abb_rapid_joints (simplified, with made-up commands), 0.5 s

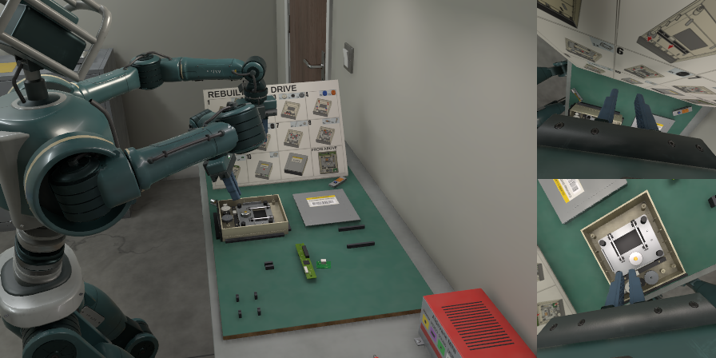R joints 98 1 -109 91 -98 82 126, 446 28 90, 26 -18 -95, -57 -82 0, 10. L joints 95 24 -95 59 -85 90 -70, 597 181 159, 0 0 -100, 97 -26 0, 30. Torso joints 409. Base. Camera -37 -1064 762, 42 78 -47, 87 -49 -3
T_ROB_R: MoveAbsJ [98.0,1.4,-108.8,91.2,-97.7,81.8,125.9], v10, fine, tool0;
T_ROB_R: g_MoveTo 9.8;
T_ROB_L: MoveAbsJ [94.6,23.9,-94.6,59.1,-85.2,90.1,-70.1], v10, fine, tool0;
T_ROB_L: g_MoveTo 30.0;
Set_torso [408.8];
Set_base [0.0,0.0,0.0];

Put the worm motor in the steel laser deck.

T_ROB_R: MoveAbsJ [93.3,-4.8,-103.8,78.1,-89.9,83.2,136.0], v150, fine, tool0;
T_ROB_R: g_MoveTo 9.9;
